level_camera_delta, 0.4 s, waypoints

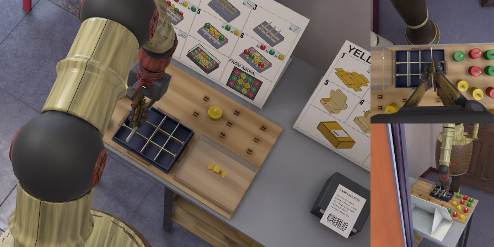R -63 1272 511, -19 93 -32, -86 1 51, 1. Camera 1347, 4 93 37, 100 -5 0

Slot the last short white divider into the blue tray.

R500508500500501500499
